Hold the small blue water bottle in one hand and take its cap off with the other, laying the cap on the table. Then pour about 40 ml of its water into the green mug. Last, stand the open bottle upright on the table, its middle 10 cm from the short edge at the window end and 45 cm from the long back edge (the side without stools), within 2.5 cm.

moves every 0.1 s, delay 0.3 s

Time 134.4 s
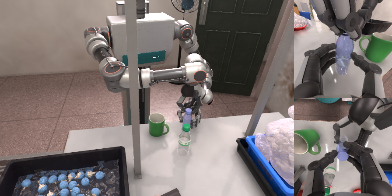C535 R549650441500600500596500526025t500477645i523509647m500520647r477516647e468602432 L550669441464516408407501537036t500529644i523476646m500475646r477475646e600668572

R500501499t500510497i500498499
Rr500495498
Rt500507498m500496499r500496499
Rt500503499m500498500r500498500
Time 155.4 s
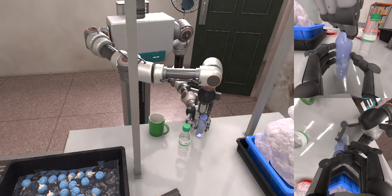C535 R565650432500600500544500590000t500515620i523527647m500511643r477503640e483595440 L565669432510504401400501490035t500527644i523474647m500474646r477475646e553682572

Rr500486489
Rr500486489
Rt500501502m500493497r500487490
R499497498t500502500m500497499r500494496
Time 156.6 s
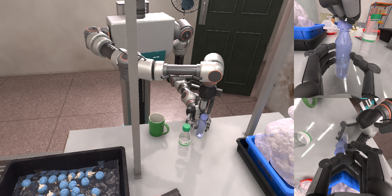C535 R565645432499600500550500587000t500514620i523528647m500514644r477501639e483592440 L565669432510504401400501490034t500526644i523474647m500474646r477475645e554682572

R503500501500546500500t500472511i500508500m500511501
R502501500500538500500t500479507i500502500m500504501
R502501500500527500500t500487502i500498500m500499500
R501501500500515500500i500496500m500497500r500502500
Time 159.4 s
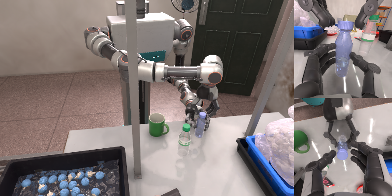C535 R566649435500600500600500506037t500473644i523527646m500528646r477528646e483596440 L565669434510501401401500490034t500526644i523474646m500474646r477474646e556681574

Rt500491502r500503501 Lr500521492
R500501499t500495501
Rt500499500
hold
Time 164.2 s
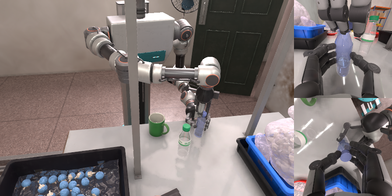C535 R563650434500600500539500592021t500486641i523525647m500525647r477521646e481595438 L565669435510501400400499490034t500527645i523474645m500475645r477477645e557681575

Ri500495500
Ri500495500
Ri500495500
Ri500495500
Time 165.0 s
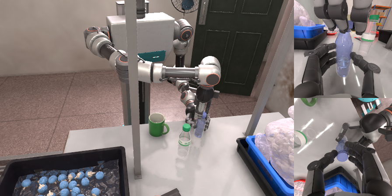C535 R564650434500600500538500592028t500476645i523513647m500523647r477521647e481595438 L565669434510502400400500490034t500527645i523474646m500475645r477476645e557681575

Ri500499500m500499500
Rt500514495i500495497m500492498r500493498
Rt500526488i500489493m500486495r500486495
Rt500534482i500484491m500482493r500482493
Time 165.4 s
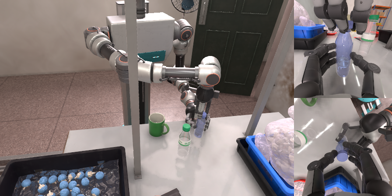C535 R564650434500600500538500592028t500476645i523507647m500523647r477521647e481595438 L565669434510502400400500490034t500527645i523474646m500475645r477476645e557681575

Ri500488493
Rt500529485i500493497m500483494r500483494
R501500500500498500500
R501500500500493500500t500527486r500481494
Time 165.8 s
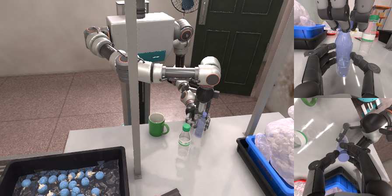C535 R563650434500600500539500592018t500482643i523498641m500518645r477518645e481595438 L565669434510501400400500490034t500527645i523474646m500475645r477477645e557681575

R501500499500485500500m500482493r500480493 L499506498
R501500497500472500500
R501500496500461500500 L499505498
R501500495500453500500 L499504498
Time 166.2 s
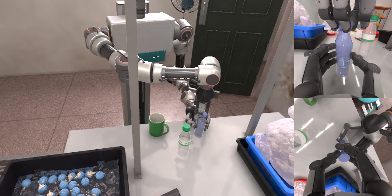C535 R563650434500600500535500594017t500484643i523491638m500519646r477519646e481595438 L565669434510501400400499490034t500527645i523474646m500475645r477477645e557681575

R501500495500448500500
R502500495500446500500 L499503498
R503500496500446500500
R504500497499447500500 L500502499
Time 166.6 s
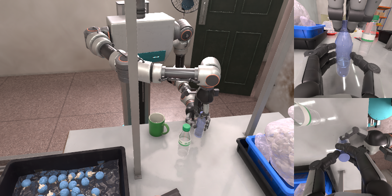C535 R563650432500600500482500598017t500484643i523491638m500519646r477518646e481594438 L565669434510502400400499490034t500527645i523474646m500475645r477476645e556681575

R504500498499447499500
R504500499499446499500 Li500515496m500517495
R504500499499447500500
R505500501499447500500
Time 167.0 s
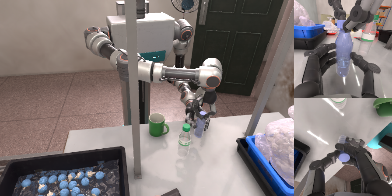C535 R564650431499600500417499556017t500484643i523491638m500519646r477518646e482593439 L565669434510502400400500490034t500527645i523474646m500475645r477476645e556681575

R505500502500447499500
R504500502500447499500
R503500502500447499500
R502500504500447499500
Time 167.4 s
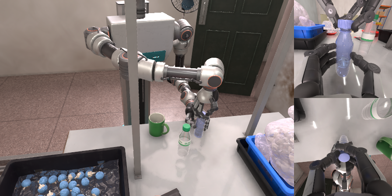C535 R566650430499600500402499480018t500484643i523491638m500519646r477518646e484592441 L565669434509502400400500491035t500528645i523475646m500475645r477476645e556681575

R502499504500448499500
R501499504500448499500
R500500504501447499500
R499499504501447499500
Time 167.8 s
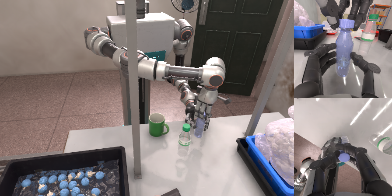C535 R567650432499600500446500416018t500484643i523491638m500519646r477518646e485592441 L565669434509502400400501491034t500528645i523475646m500476645r477476645e556681575

R498499504501447500500t500526486m500480492r500480492
R497497503500447500500
R497496502500449500500e495501497
R497496501501458500500 Le500500500
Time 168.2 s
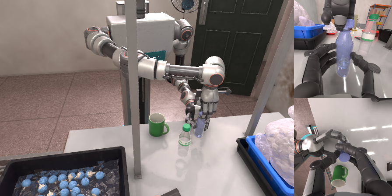C535 R567650434500600500523500403018t500484643i523491638m500520646r477519646e485592441 L565669434509503400400501491035t500528645i523475646m500475645r477476645e556681574

R498497501501470500500t500524487r500478490
R499499500500484500500
R500501500
R500500500500499500500
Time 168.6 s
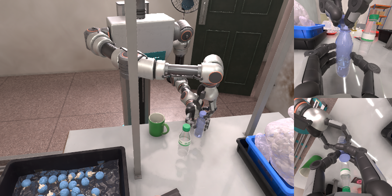C535 R566648435500600500582500443016t500486643i523491638m500519646r477520646e483591440 L565669434509503400400500491035t500528645i523475646m500475645r477476645e555682574

hold
hold
R501498499
R500495499
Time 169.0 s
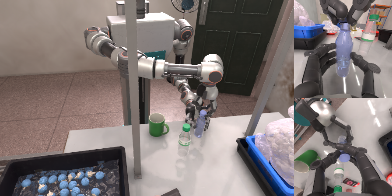C535 R566648435500600500590500456016t500486643i523491638m500519646r477520646e483591440 L565669434509502400400500491035t500528645i523475646m500475645r477476645e556681574

R497491500
R491489499500501500500
R481490498501502500500
R470493498501503500500
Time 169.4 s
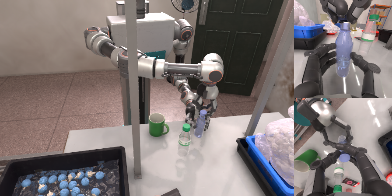C535 R566647435500600500590500456016t500486643i523491638m500519646r477520646e483590440 L565669434509503400400500491035t500528645i523474646m500475645r477476645e556681574

R458497498500505500500t500523488r500477490 L498500500502501499500
R450500497500506501500 L495497502503502497500
R447502497501506501500e449507480 L491490504505504495500
R446502497501505501500 L489484506507507493500
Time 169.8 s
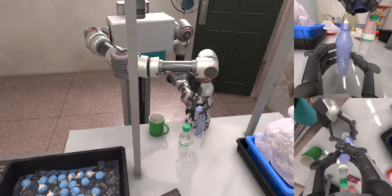C535 R558642434501600500588499453016t500486643i523491638m500519646r477520646e475588434 L565669434509502400400500491035t500528645i523474646m500475645r477476645e556681574

R446504497501506501500 L486480507509509491500
R447506497501506501500 L484478508510510490500
R447509498501506501500 L483480508511510489500
R447512498501505501500 L483482508511510489500
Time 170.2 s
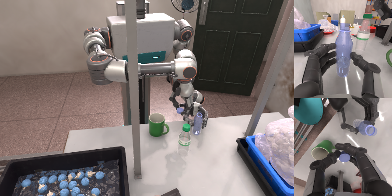C535 R539643433501600500585499447016t500485643i523491638m500519646r477520646e453590425 L562667435505508400400506496035t500528645i523474646m500475645r477476645e554682574

R448515497501505501500 L483483508511510489500
R448516497501506501500 L482485508511510489500e511500476
R449516497500506501500 L482486508511510489500e512500472
R450517497500505501500 L482487508511511489500e514500467
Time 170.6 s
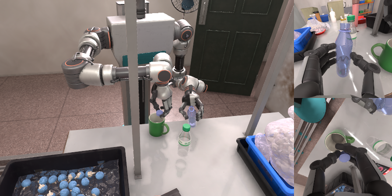C535 R513646432501600500579499439016t500485643i523491638m500519646r477520646e430593422 L554658439492526404404522514035t500528645i523474646m500475645r477476645e555682569

R453522498501505501500 L482489508511511489500e515499463
R457527498501505500500 L482490507511511489500e514497460
R465532498500504500500 L482492507511511489500
R472536499500503500500 L482494507511510489500e520491457
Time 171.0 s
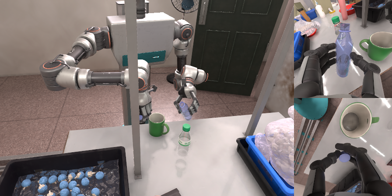C535 R490653430500600500574499433016t500485643i523491638m500519646r477520646e408596425 L546652443483543411412534533035t500528645i523474646m500475645r477476645e561682558

R481536499t500522489m500480492r500476489 L484496507510509490500e526488459
R489533499500501501500 L487497506509508491500e526486463
R495526499 L490498504507506494500e520487472
R499518500 L494499502504504496500e514491481
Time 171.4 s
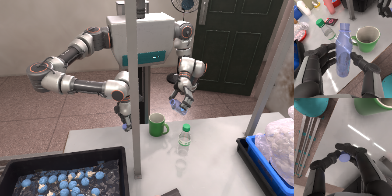C535 R475667429501600500570500428016t500485643i523491638m500519646r477520646e392602431 L538649447479559422424541551035t500528645i523474646m500475645r477476645e567680541

R500510501 L497499500e507495490
R500505500 L499500500501501500500
hold
L500500500
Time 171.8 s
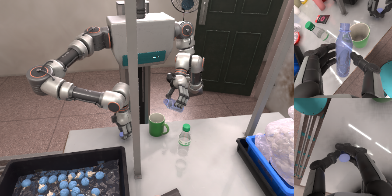C535 R472679429500600500569500428016t500485643i523491638m500519646r477519646e390607432 L534648449479569430433543561035t500528645i523474646m500475645r477476645e576675529

hold
hold
hold
hold
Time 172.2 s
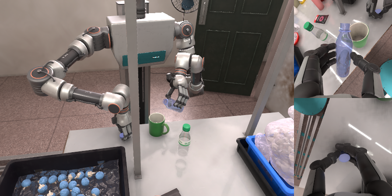C535 R472680429500600500569500428016t500485643i523491638m500519646r477519646e390607432 L533648449479569431434542562035t500528645i523474646m500475645r477476645e577675529

R500499501
hold
hold
hold
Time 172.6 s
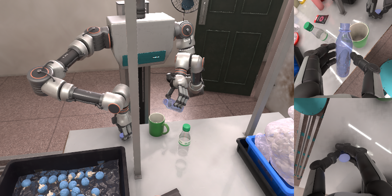C535 R472680429500600500569500428016t500485643i523491638m500519646r477519646e390607432 L533648449479569431434542562035t500528645i523474646m500475645r477476645e577675529

Rt500512495m500490496r500488495 L499501499501500498500e504497494
Rt500499500m500499500r500499500 L498502499502500495500e509493488
Ri500501500m500501500r500501500 L497504498504500492500e514487480
Rt500499500i500502500m500501500r500501500 L496505497506501489500e517482471
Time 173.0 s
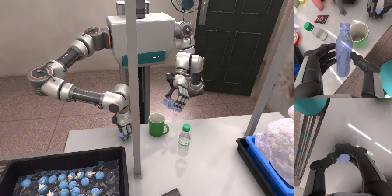C535 R472680429500600500569500428016t500485643i523491638m500519646r477519646e390607432 L533648449479569431434542562035t500528645i523474646m500475645r477476645e577675529

Rt500499500i500503501m500502500r500502500 L495507496508501486500e518476463
Rt500498500i500504501m500502500r500502500 L494506496508501485500e520467456
R500497500t500490501i500518505m500509500r500509500 L494503497508501485500e536445446
R500493500t500482501i500530506m500516500r500516500 L496502498508500485500e541426440
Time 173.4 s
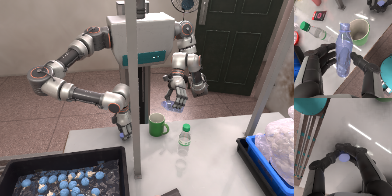C535 R472680429500600500569500428020t500482644i523491638m500520646r477521646e390607432 L532650448485574434438545564035t500528645i523474646m500475645r477476645e583670521

R500488500t500479501i500534506m500519500r500519500 L500500498508500486500e529422446
R499483501t500478501i500534504m500519500r500519500 L500497499509500487500t500466483i500519494m500518495r500516496e514431456
R497477502499502498500t500480500i500530502m500517500r500517500 L499495500508500489500e502443466
R496473502497503497500t500487500i500521501m500510500r500510500 L498495500506500491500e497454474
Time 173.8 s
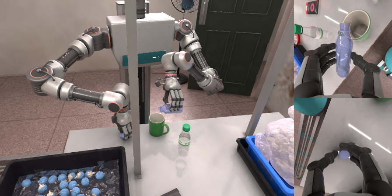C535 R472679429500600500569500428030t500478644i523500641m500525646r477526646e390607432 L530652447503582443450550570035t500528645i523474646m500475645r477476645e596648498

R492472504494505496500i500513500m500504500r500503500 L498495500505500492500e494463480
R489471505491508494500r500499500 L499495499505500493500e493468484
R487472507490510493500m500499500 L498496499505500494500e493474487
R485472507489510492500 L497496500504500494500e491476488
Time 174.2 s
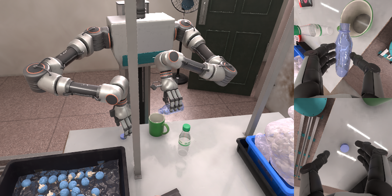C535 R471670429502600499568498426074t500455645i523539647m500547647r477548647e387602433 L531652447519585452459552575034t500526644i523474646m500474646r477475645e599622483

R485472507488511492500 L498496500504500494500e489477489
R485472507488511492500 L498496499503500494500e492482491
R487475507490509492500 L499497499503500495500e492485493
R489478506491508493500 L499498499503500496500
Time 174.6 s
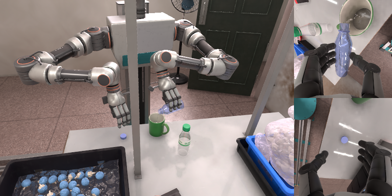C535 R465656432511598482555479420080t500451645i523548647m500549647r477549647e376596439 L530650446529586458465551579034t500525644i523473646m500474646r477475646e596610477

R491484504493506496500 L499499500502500497500e496489496
R495490502496504497500 Le497487497
R498496501 L500499500
hold
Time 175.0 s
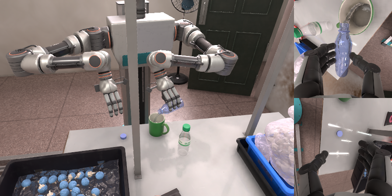C535 R460645434519591464539459418080t500451645i523548647m500548647r477548647e366592446 L530648446536585462469549581034t500525644i523473647m500474646r477475646e592603473

hold
hold
hold
hold
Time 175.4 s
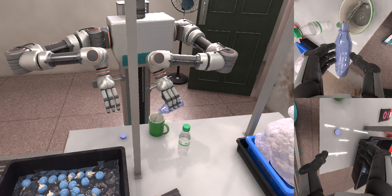C535 R458642435520589460535455418080t500451645i523548647m500548647r477548647e364591448 L530648446537585462469549581034t500525644i523473647m500474646r477475646e591600473

hold
hold
hold
hold
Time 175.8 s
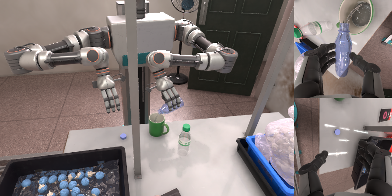C535 R458642435520589460535455418080t500451645i523548647m500548647r477548647e364591448 L530648446537585462469549581034t500525644i523473647m500474646r477475646e591600473

hold
hold
hold
hold
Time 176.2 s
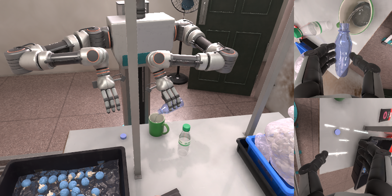C535 R458642435520590460535455418080t500451645i523548647m500548647r477548647e364591448 L530648446537585462469549581034t500525644i523473647m500474646r477475646e591600473

hold
hold
hold
hold
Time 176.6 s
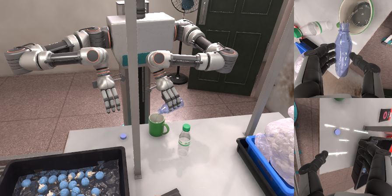C535 R458642435520590460535455418080t500451645i523548647m500548647r477548647e364591448 L530648446537585462469549581034t500525644i523473647m500474646r477475646e591600473

L500501500499500501500e503495500
L501502500498500504500e508496503
R500499500 L502504501496500508500
L503505502494500511500
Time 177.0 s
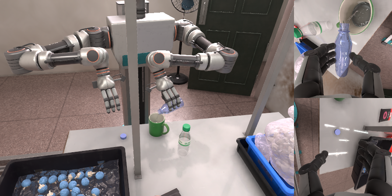C535 R458642435520590460535455418080t500451645i523548647m500548647r477548647e364591448 L530648446537585462469549581034t500525644i523473647m500474646r477475646e591600473

L504507502493500514500
L503507501491500517500
L503506501490500519500
L504503502490501520500
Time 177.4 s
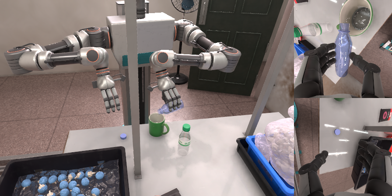C535 R458642435520589460535455418080t500451645i523548647m500548647r477548647e364591448 L530650446528586457464551578034t500525644i523473647m500474646r477475646e597601476

L505499503489501520500
L506496503489500520500
L510494502489499520500
L515495501488497519500
